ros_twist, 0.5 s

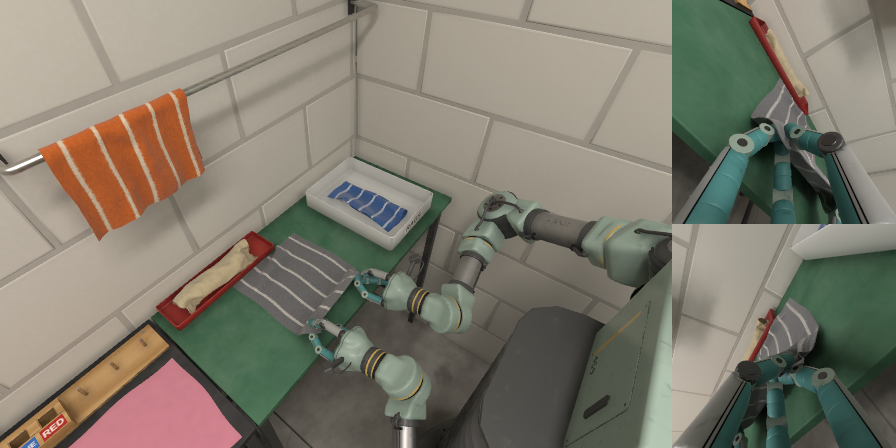R 561 -103 874, 98 0 -19, -19 0 -98, 6, tips 0 5 144, -14 7 137, -11 -7 144. L 564 76 872, 98 0 -19, 19 -1 98, 0, tips 0 8 148, 5 -4 147, -5 -5 148. Base. Camera 260 355 1625, 44 -54 -72, -79 -61 -3

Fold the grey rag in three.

right_twist: {linear: {x: -0.046, y: 0.001, z: -0.038}, angular: {x: -0.01, y: -0.01, z: 0.00}}
right_gripper: {position: 0.046}
right_thumb: {thumb_x: 0.000, thumb_y: 0.000, thumb_z: 0.000}
right_index: {index_x: 0.000, index_y: 0.000, index_z: 0.000}
right_middle: {middle_x: 0.000, middle_y: 0.000, middle_z: 0.000}
left_twist: {linear: {x: -0.048, y: 0.002, z: -0.039}, angular: {x: 0.00, y: -0.01, z: 0.00}}
left_gripper: {position: 0.052}
left_thumb: {thumb_x: 0.000, thumb_y: 0.000, thumb_z: 0.000}
left_index: {index_x: 0.000, index_y: 0.000, index_z: 0.000}
left_middle: {middle_x: 0.000, middle_y: 0.000, middle_z: 0.000}
cmd_vel: {linear: {x: 0.000, y: 0.000}, angular: {z: 0.000}}
